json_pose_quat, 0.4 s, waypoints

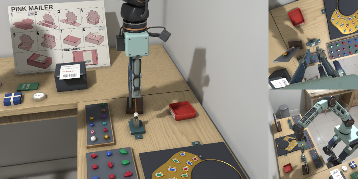R 596 59 156, -1 0 -100, -12 -99 0, 26. Base. Camera 404 -637 594, 22 82 -52, 96 -27 -2
{"arm": {"position": [0.596, 0.059, 0.156], "rotation": [0.000, 0.998, -0.058, -0.006], "gripper": 0.026}, "base": [0.000, 0.000, 0.000]}

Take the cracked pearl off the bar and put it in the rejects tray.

{"arm": {"position": [0.597, 0.058, 0.076], "rotation": [0.001, 0.998, -0.058, -0.003]}}
